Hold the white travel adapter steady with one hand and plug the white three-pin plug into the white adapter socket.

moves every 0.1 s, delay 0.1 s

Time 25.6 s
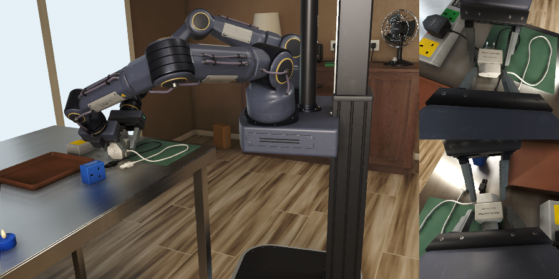C517 R424596555484571432403500523081e491505619 L423594549516574566597500476062e477522475

hold
L501499500
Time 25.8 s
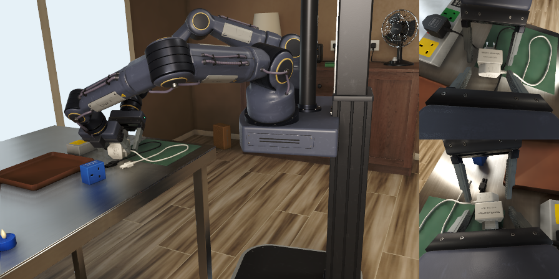C517 R424597556484571432403500523088e491505619 L423594549516574566597500476081e477522475

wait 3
R502495503 L501495499
R502490506 L501491496
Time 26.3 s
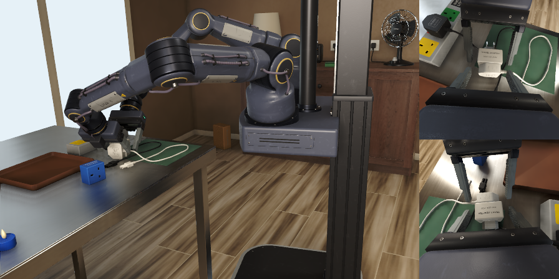C517 R424597556484572432403500523088e491505619 L422594549516574566597500476081e477522475

R503482511 L499482490
R504475516 L498475485
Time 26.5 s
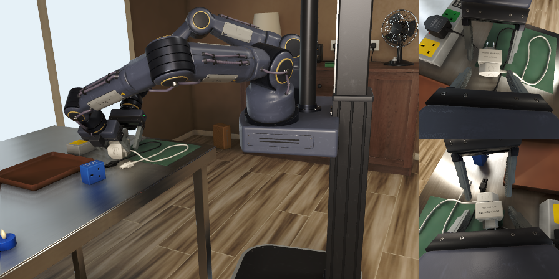C517 R424595557484572432403500523088e491504620 L422593548516574566597500476081e478521475

R505468521 L497467481
R506464524 L497463479e508485497
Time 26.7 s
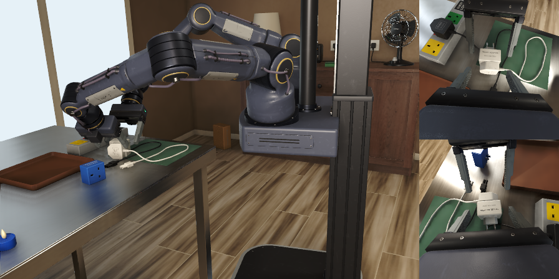C517 R425590560484571432403500523088e493500622 L422588545516574566597500476081e479518474

R506466523 L497465480e508488497
R505471519 L498470482
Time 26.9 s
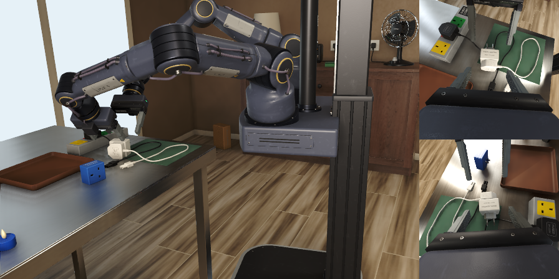C517 R426583564483571432403499523088e495494626 L421581541516574566597500476081e481514473

R504479514 L499478487
R502486509 L499486493
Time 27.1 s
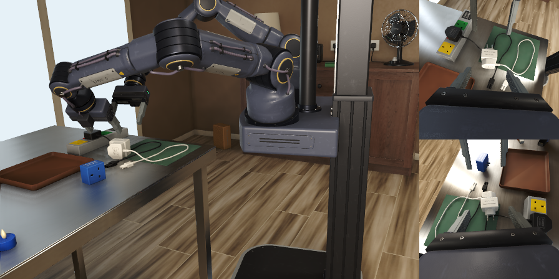C517 R427577568483571432403499523088e498489628 L420575537516574566597500476081e482512473

L500494498
R501497502
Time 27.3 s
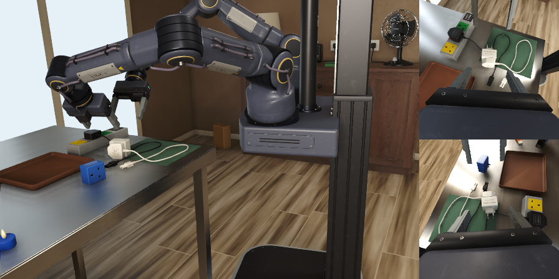C517 R428574570484572432403500523088e499487629 L419571535516574566597500476081e483511473

hold
hold
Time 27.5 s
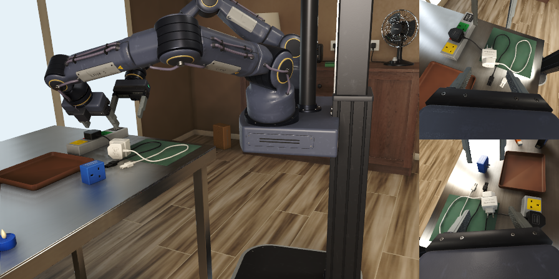C517 R428574571484572432403500523088e499487629 L419571535516574566597500476081e483510473

hold
hold
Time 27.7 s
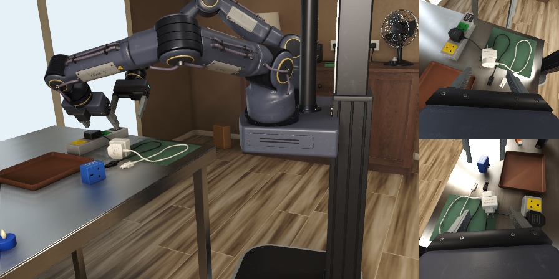C517 R428574571484572432403500523088e500487629 L419571535516574566597500476081e483510473

hold
hold
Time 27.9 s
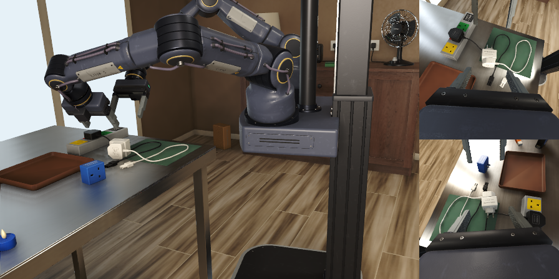C517 R428574571484572432403500523088e499487629 L419571535516574566597500476081e483510473

hold
hold
